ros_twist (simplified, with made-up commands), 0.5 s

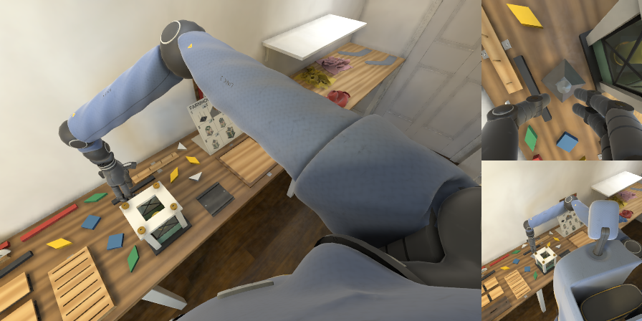R 753 229 122, 0 0 -100, -100 8 0, 40, tips 0 -32 177, 15 31 178, -15 31 178. Base. Camera 129 -32 891, 58 -26 -77, -40 -91 0

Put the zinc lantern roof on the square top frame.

twist: {linear: {x: -0.005, y: -0.024, z: -0.082}, angular: {x: 0.00, y: 0.00, z: 0.00}}
gripper: {position: 0.040}
thumb: {thumb_x: 0.000, thumb_y: 0.000, thumb_z: 0.000}
index: {index_x: 0.000, index_y: 0.000, index_z: 0.000}
middle: {middle_x: 0.000, middle_y: 0.000, middle_z: 0.000}
cmd_vel: {linear: {x: 0.000, y: 0.000}, angular: {z: 0.000}}
